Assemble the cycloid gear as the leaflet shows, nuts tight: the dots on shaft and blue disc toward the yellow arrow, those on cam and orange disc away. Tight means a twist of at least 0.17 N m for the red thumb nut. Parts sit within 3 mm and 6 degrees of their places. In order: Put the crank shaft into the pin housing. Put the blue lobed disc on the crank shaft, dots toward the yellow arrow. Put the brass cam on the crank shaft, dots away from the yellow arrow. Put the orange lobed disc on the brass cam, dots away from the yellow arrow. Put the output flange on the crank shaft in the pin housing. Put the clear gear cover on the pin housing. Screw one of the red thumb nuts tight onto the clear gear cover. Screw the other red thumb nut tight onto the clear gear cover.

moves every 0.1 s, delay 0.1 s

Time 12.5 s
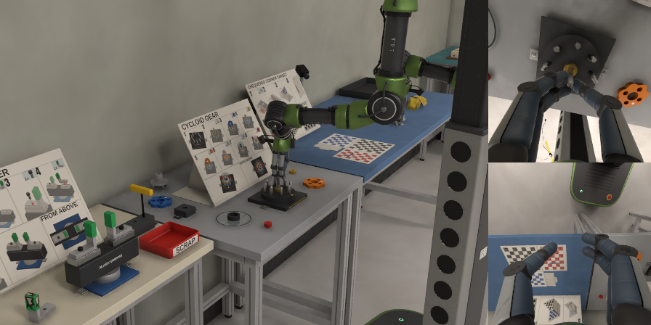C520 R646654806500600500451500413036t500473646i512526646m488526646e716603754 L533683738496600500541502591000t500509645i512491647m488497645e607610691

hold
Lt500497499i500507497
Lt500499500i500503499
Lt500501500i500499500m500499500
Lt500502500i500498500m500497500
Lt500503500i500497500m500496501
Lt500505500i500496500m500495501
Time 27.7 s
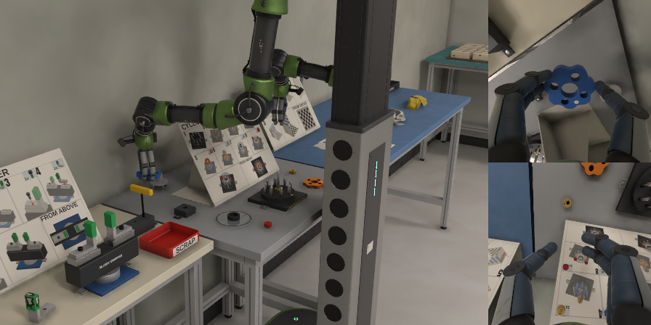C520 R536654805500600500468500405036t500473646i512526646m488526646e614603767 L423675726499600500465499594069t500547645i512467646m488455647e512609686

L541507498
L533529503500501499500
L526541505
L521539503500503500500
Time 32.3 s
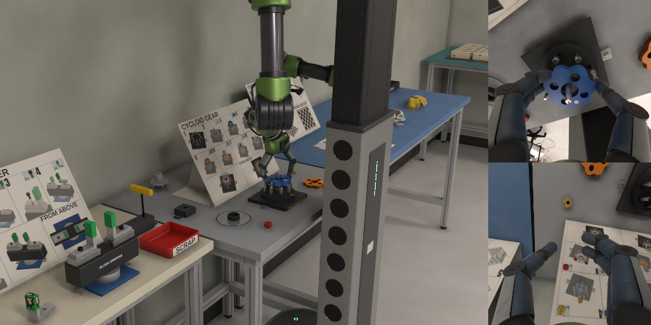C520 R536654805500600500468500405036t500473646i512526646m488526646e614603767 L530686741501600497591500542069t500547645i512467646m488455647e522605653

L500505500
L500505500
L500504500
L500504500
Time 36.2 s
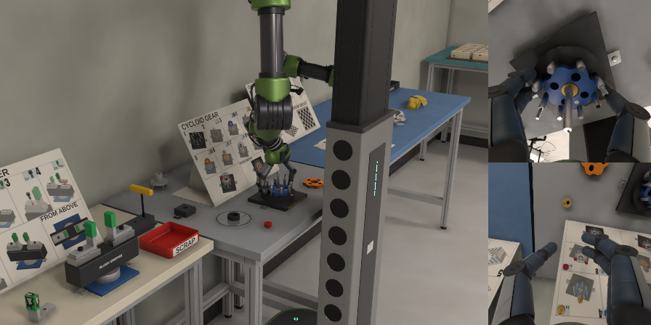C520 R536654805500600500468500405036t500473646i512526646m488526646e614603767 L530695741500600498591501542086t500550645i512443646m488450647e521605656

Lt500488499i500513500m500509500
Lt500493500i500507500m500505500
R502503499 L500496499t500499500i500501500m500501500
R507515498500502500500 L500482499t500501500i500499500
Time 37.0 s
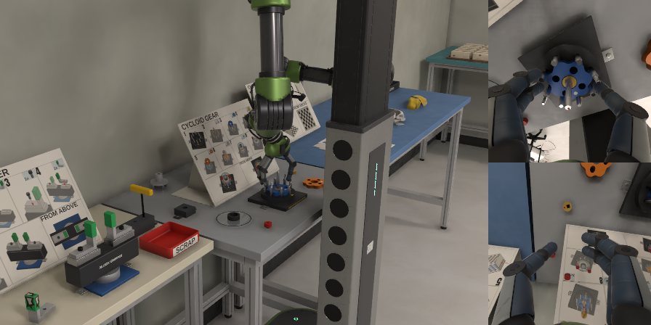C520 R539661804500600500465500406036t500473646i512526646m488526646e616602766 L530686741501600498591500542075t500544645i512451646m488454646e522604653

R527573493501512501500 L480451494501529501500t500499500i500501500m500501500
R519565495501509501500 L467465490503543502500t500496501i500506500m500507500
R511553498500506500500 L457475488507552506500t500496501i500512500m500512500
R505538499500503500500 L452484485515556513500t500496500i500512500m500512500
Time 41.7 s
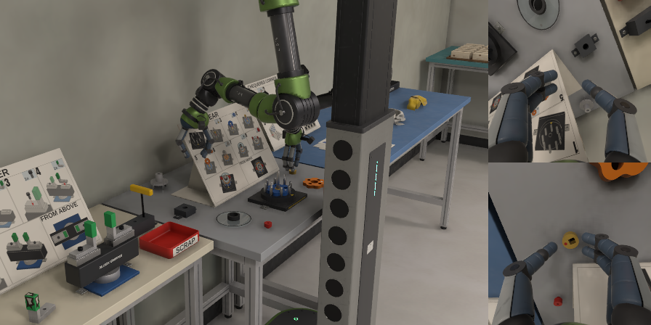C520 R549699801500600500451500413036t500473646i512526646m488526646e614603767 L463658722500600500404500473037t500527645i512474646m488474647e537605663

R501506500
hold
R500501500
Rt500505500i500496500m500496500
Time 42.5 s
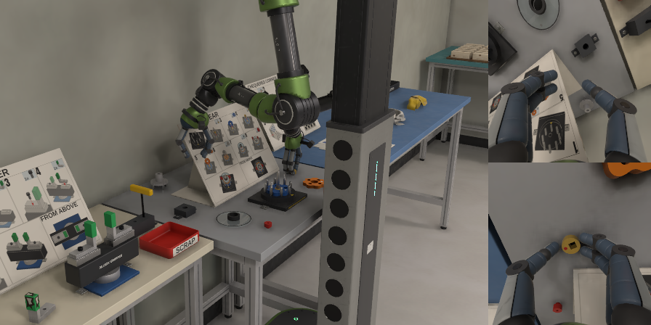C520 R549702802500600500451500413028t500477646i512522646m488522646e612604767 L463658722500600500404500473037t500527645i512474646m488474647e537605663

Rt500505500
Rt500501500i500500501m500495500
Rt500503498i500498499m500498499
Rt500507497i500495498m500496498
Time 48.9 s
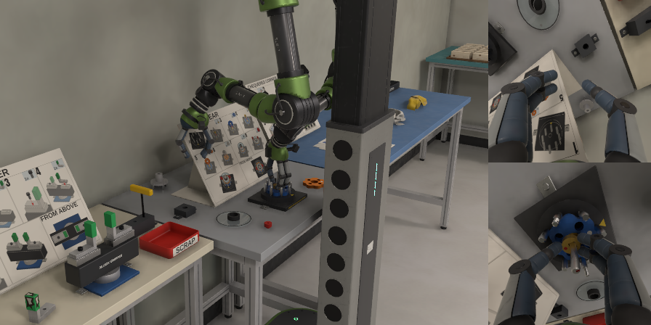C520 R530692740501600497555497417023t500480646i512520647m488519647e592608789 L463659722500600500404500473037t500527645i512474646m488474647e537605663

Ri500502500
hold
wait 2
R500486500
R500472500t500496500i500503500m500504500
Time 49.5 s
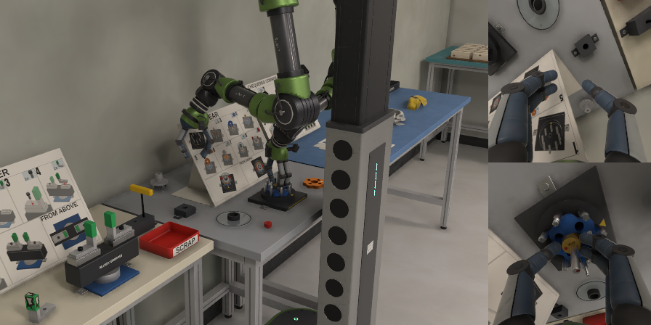C520 R530691740501600497555497417027t500478646i512523647m488522647e592608789 L463659722500600500404500473037t500527645i512474646m488474647e537605663

R500455500t500488500i500511500m500512500
R502448501500501500500t500480500i500519500m500520500
R506452505500504500500t500475500i500525500m500525500
R512463511501509500500t500481500
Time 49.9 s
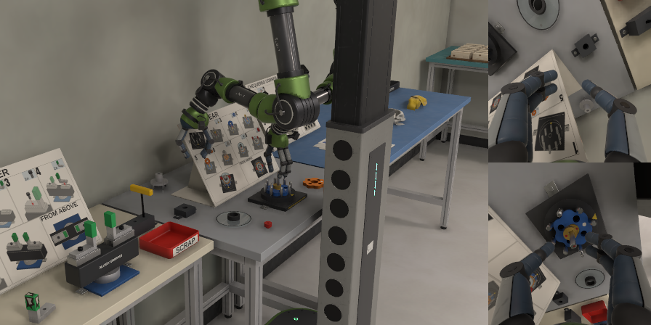C520 R530678740501600497555497417054t500464646i512535647m488535647e594607791 L463659722500600500404500473037t500527645i512474646m488474647e537605663

R524479523501518500500
R536493536500528500500
R545506546498537501500
R550515552495543502500
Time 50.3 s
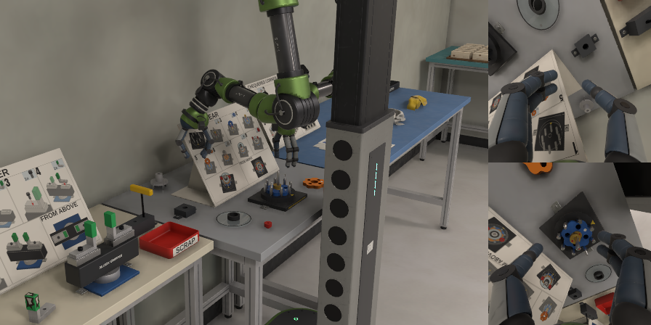C520 R538671747500600497537497407083t500449646i512550647m488550647e598605797 L462659722500600500404500473037t500527645i512474646m488474647e537605663

R551521553496547502500
R550524551497549501500
R546529547501548498500
R541534541504543495500
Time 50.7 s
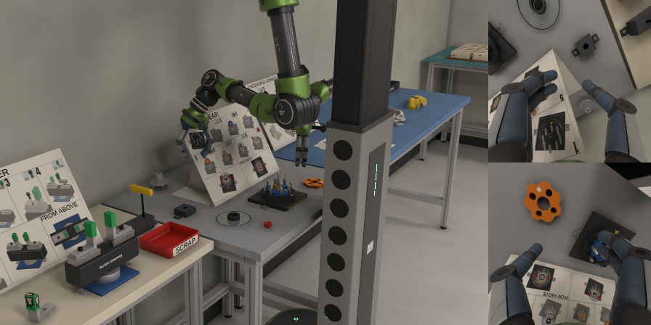C520 R554678764495600494486493401084t500449646i512550647m488550647e611599807 L463658722500600500404500473037t500527645i512474646m488474647e537605663

R530537529505532494500
R518537517504521495500
R508531507503511497500
R503524503501505498500
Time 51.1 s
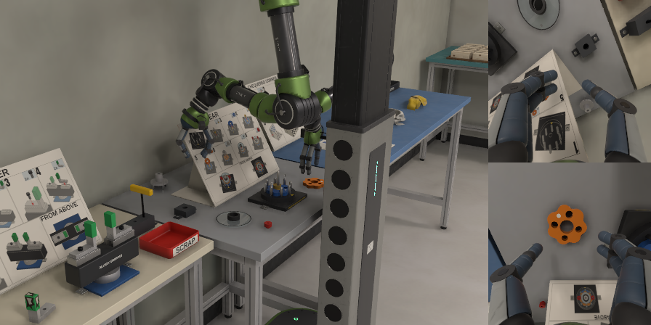C520 R563690773499600499452499412084t500449646i512550647m488550647e619597803 L463658722500600500404500473037t500527645i512474646m488474647e537605663

R501514501
hold
hold
hold
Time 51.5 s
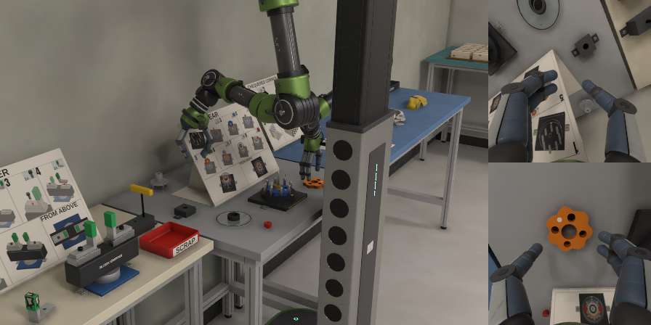C520 R564694774500600500450500413084t500449646i512550647m488550647e618598800 L463659722500600500404500473037t500527645i512474646m488474647e537605663

hold
R500505500
R500511500
R500517500
R501519500
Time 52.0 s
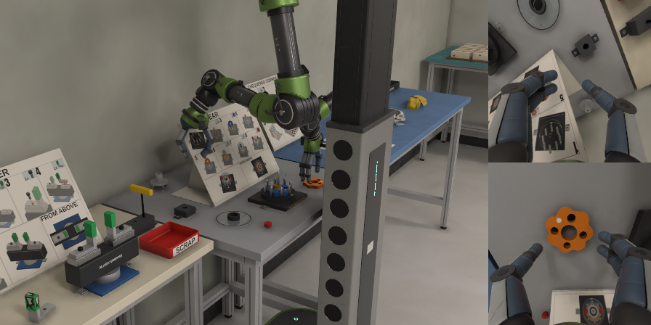C520 R564696774500600500450500413084t500449646i512550647m488550647e618598800 L463658722500600500404500473037t500527645i512474646m488474647e537605663

R500516500
R500512499
hold
hold
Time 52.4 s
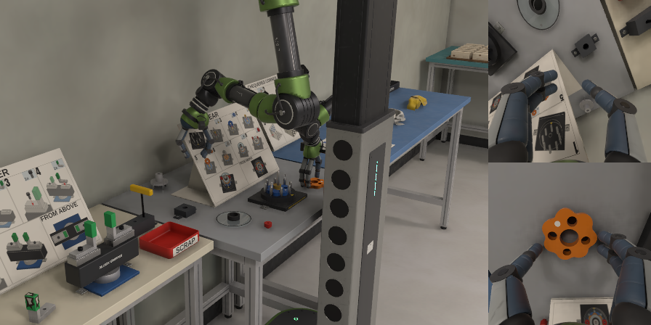C520 R563701774500600500450500413084t500449646i512550647m488550647e616600798 L463658722500600500404500473037t500527645i512474646m488474647e537605663

hold
Rt500503500i500497500m500496500
Rt500504500i500496500
Ri500496500m500495500
Rt500504500i500496500m500495500
Rt500499500i500501500m500495500
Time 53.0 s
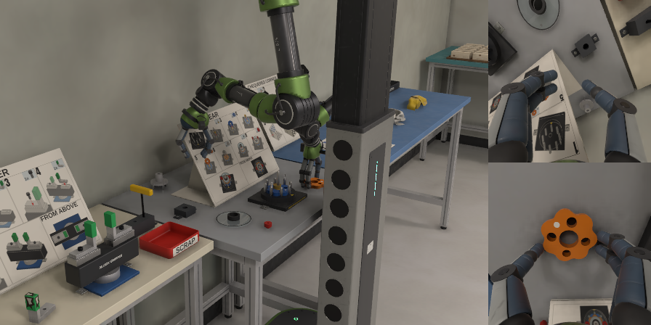C520 R564702774500600500450500413078t500452646i512548647m488547647e615600798 L463658722500600500404500473037t500527645i512474646m488474647e537605663

Ri500501500m500495500
Rm500495500
Rm500495500
Rm500495500
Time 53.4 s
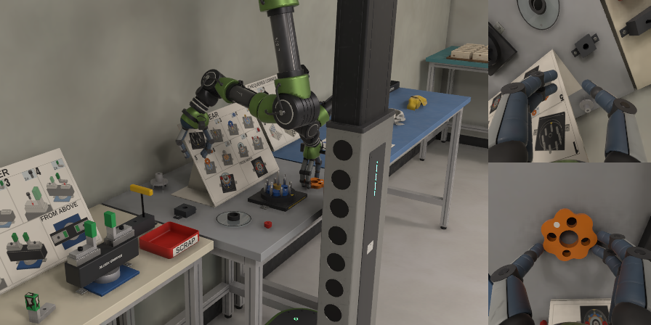C520 R564702774500600500450500413076t500451646i512549647m488541647e615600798 L463658722500600500404500473037t500527645i512474646m488474647e537605663

Rm500495500
Rm500495500
Rm500495500
Rm500495500
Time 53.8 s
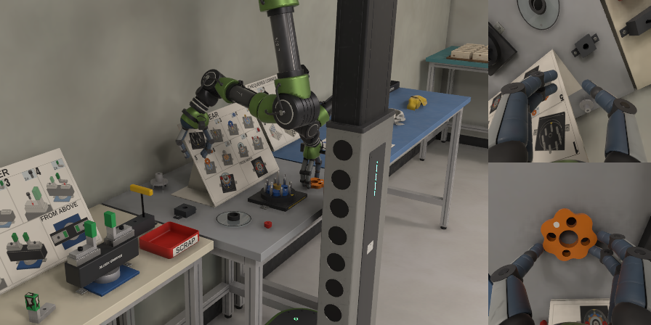C520 R564702774500600500450500413074t500451646i512549647m488536647e615600798 L463658722500600500404500473037t500527645i512474646m488474647e537605663

Rt500501500i500499500m500499500
Rt500506500i500496500m500497499
Rt500511500i500492500m500494499
Rt500512499i500492500m500492498
Rt500512499i500491499m500490498
Rm500489498
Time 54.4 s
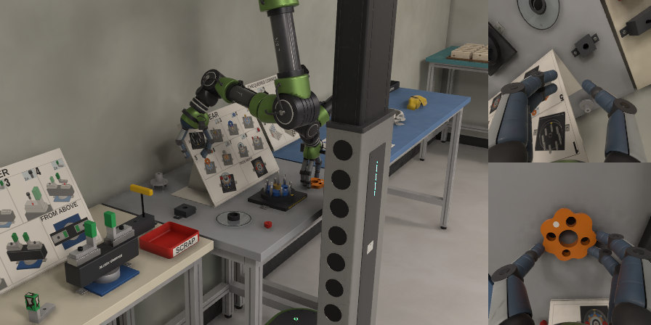C520 R564702774500600500450500413070t500453646i512547647m488534647e615600798 L463658722500600500404500473037t500527645i512474646m488474647e537605663

Ri500490499
Ri500491500
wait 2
R500486499500495500500
R498473496500488500500
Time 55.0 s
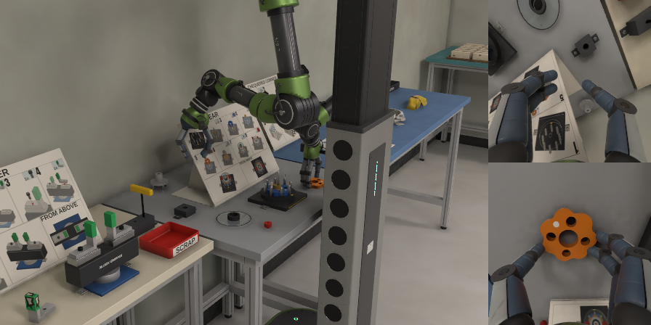C520 R564702774500600500450500413069t500454645i512546647m488534646e615600798 L463658722500600500404500473037t500527645i512474646m488474647e537605663

R493459489500472500500
R487454480500457500500
R482456473500445500500
R480461468500439500500
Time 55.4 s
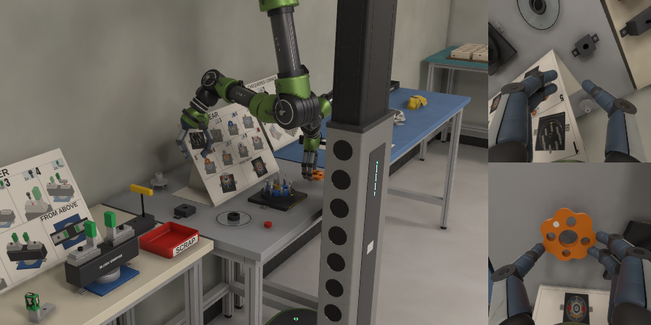C520 R562691771500600500472500404069t500454645i512546647m488534646e614598806 L463658722500600500404499473037t500527645i512474646m488474647e537605663

R478466467500437500500
R477470466500435500500
R476473467500435500500
R475475468500434500500
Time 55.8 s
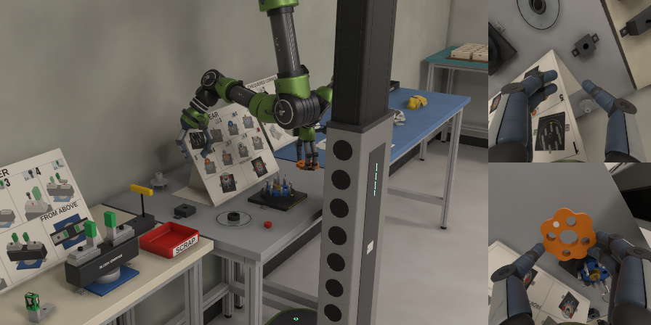C520 R555680761501600500540499408069t500454645i512546647m488534646e605598814 L463659722500600500404500473037t500527645i512474646m488474647e537605663

R474476468500435501500
R472477468500435501500
R470478466500435501500
R467480465500437501500
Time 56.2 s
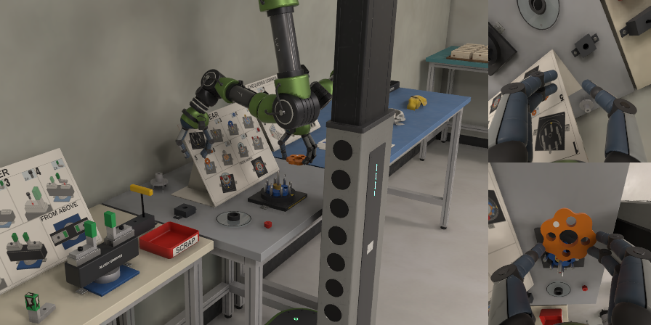C520 R546672751502600501591499458069t500454645i512546647m488534646e604597816 L463659722500600500404500473037t500527645i512474646m488474647e537605663

R466486466499444501500
R468494468499453502500
R476510476499465501500
R484526484499476501500
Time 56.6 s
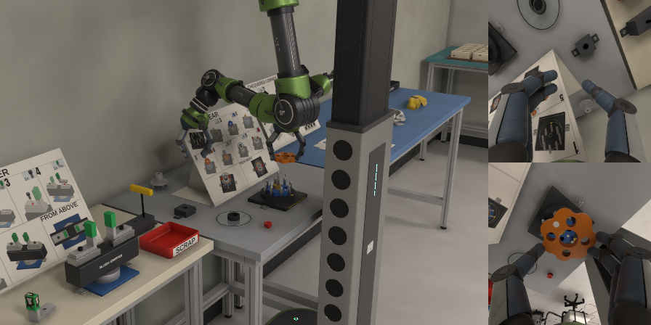C520 R536667740501600502598498521069t500454645i512546647m488534646e608599808 L463659722500600500404500473037t500527645i512474646m488474647e537605663

R492539493499486500500
R497544498
R500538500
R501528500
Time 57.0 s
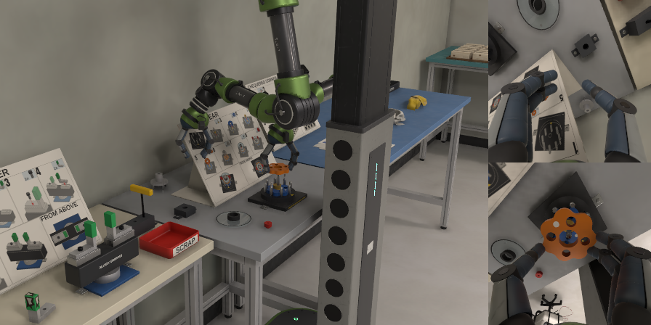C520 R532677736500600502591499542069t500454645i512546647m488534646e607602802 L463659722500600500404500473037t500527645i512474646m488474647e537605663

R501517500
hold
hold
R500501499
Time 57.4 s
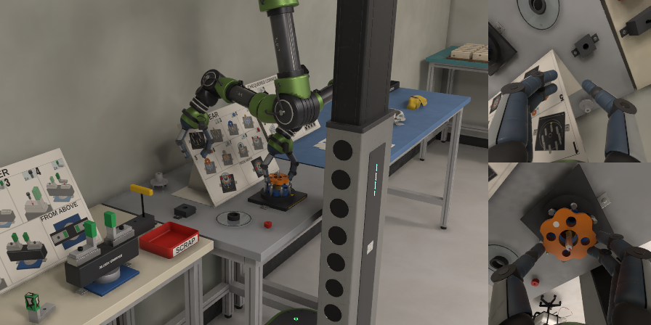C520 R532685736500600501590499543069t500454645i512546647m488534646e606602801 L463659722500600500404500473037t500527645i512474646m488474647e537605663

hold
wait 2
R500500500500501501500
R500501500
R500503500
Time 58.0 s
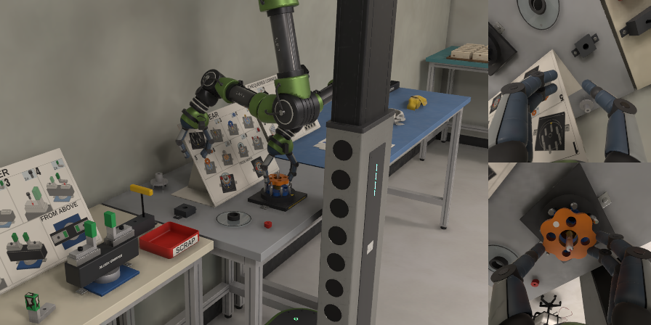C520 R532685736500600501591499542069t500454645i512546647m488534646e606602801 L463659722500600500404500473037t500527645i512474646m488474647e537605663

R500503500
R500504500
R500505499
R500505499501500500500
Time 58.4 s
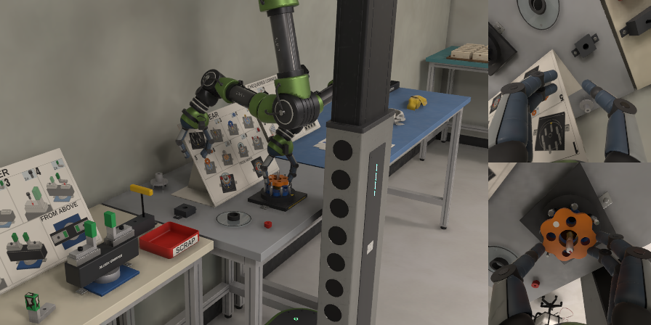C520 R532686736499600501591500542069t500454645i512546647m488534646e606603801 L463659722500600500404500473037t500527645i512474646m488474647e537605663

R501505498502500501500
R502504499502500503500
R503504500500500505500
R502503501496500503500
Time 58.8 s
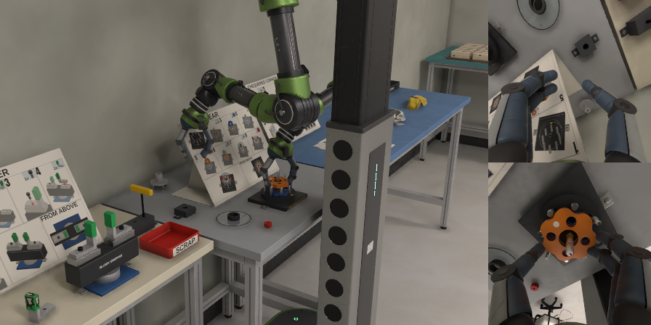C520 R532688736499600503591500542069t500454645i512546647m488534646e604603801 L463659722500600500404500473037t500527645i512474646m488474647e537605663

R501501503494500500500
R499500502494500496500
R497500501497500493500
R497500499502500493500
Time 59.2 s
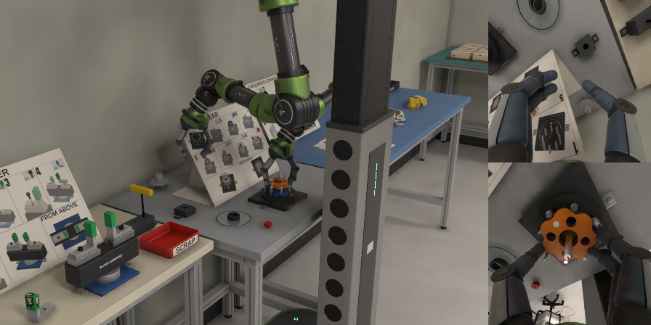C520 R532688737497600498591503542069t500453645i512546647m488534646e607602801 L463659722500600500404500473037t500527645i512474646m488474647e537605663

R498501497506499495500
R500501497508499499500
R501501497507500503500
R501501499502500504500
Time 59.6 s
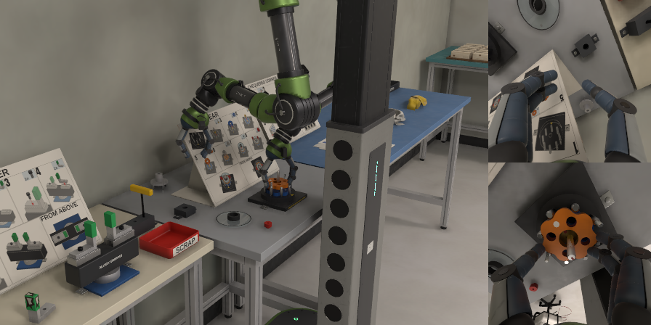C520 R532689736503600502591496542069t500454645i512546647m488534646e605603798 L463658722500600500404500473037t500527645i512474646m488474647e537605663

R501501500497500503500
R501500501
R501500501497500501500
hold
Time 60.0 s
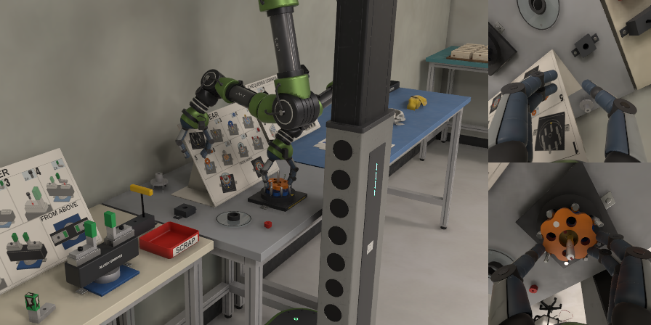C520 R532689736500600502591499542069t500454645i512546647m488534646e604603800 L463659722500600500404500473037t500527645i512474646m488474647e537605663

R500500500
hold
hold
R500501499
R501503499
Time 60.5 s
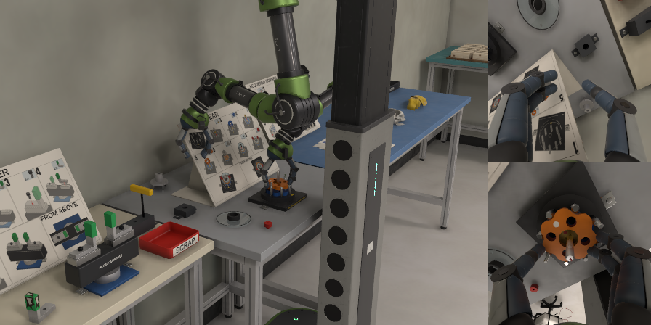C520 R532689736500600501591500542069t500454645i512546647m488534646e605603800 L463659722500600500404500473037t500527645i512474646m488474647e537605663

R500505499
R500505500
R500505500
R501504500t500508500i500493500m500492499
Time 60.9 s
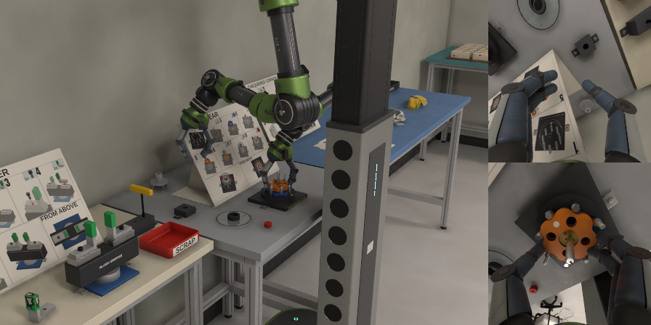C520 R532691736500600501591500542069t500454645i512546647m488534646e605603800 L463659722500600500404500473037t500527645i512474646m488474647e537605663

Rt500503500i500498500m500497500
Rt500499500i500501500m500501500
R500501500500499500500t500498500i500502500m500502500
Rt500497500i500504500m500504500
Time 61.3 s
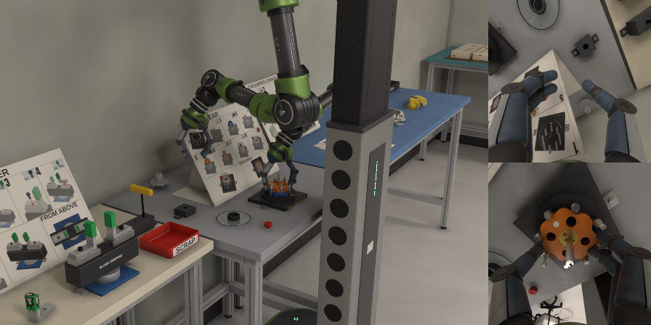C520 R532691736500600501591500542071t500452645i512547647m488535647e604603799 L463659722500600500404500473037t500527645i512474646m488474647e537605663

Rt500496500i500505500m500505500
hold
Rt500499500i500502500m500505500
Rt500501500i500498500
Ri500496500m500504500
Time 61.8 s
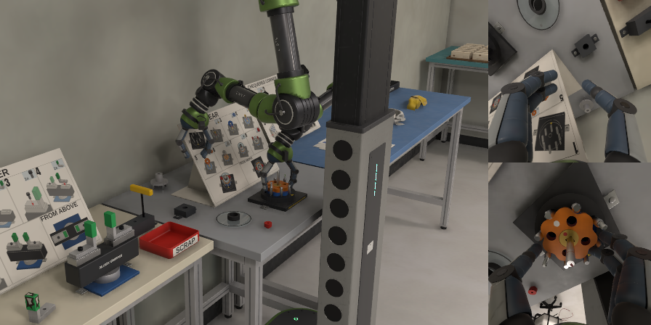C520 R532692736500600501591500542079t500449645i512552647m488539647e604603799 L463659722500600500404500473037t500527645i512474646m488474647e537605663

Ri500497500
Rt500501500i500498500
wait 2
R501484500 L486498498
R501467501 L470495496
R501449501500502500500 L448492493500497500500
R500441503500505500500m500503500 L432490490500493500500
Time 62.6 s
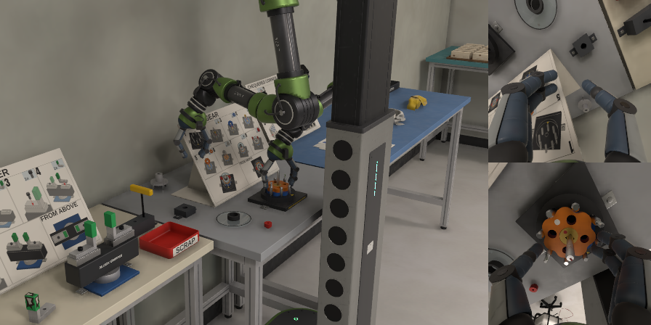C520 R532688736500600501591500542078t500450645i512549647m488541647e605603800 L459658721500600500404500473037t500527645i512474646m488474647e537606665

R501447514500514499500m500507500 L423489488500489500500
R502460527500525499500 L421489488500486500500
R503477544500540499500 L429492495500485500500
R504489556500552500500 L440496504499484501500
